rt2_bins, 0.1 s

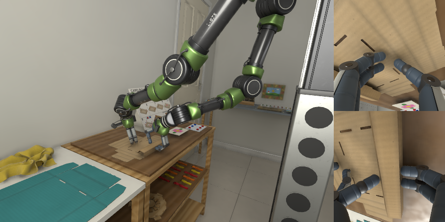R 487 71 811, 34 1 -94, -94 -4 -34, 32, tips 0 -24 130, 12 25 131, -12 25 131. L 613 82 814, -12 -27 -96, 79 -61 7, 15, tips 0 17 145, 12 -15 146, -12 -16 147. Base. Camera -34 796 1195, 52 -83 -22, -84 -54 6

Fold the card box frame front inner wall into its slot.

0 128 128 127 126 142 128 199 128 128 128 128 127 128 128 128 128 128 128 128 128 128 128 206 128 128 128 128 127 128 128 128 128 128 128 128
